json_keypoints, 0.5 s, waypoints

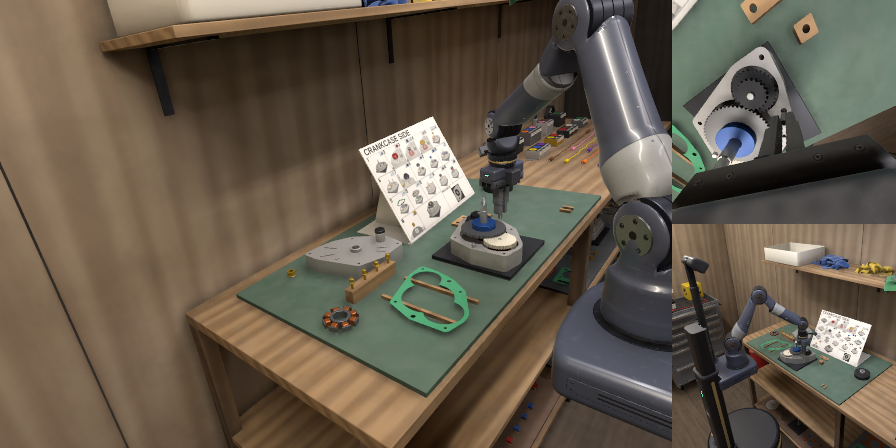R 437 -269 106, 1 0 -100, -27 -96 0, 9. Base. Camera -8 766 581, 66 -64 -40, -73 -67 -13
{"arm": {"points": [436.3, -269.5, 226.3, 440.8, -255.6, 106.4, 433.1, -283.1, 106.3]}, "base": [0.0, 0.0, 0.000]}

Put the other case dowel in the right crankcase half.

{"arm": {"points": [437.3, -269.9, 216.9, 441.4, -257.1, 96.9, 434.2, -282.6, 96.9]}}
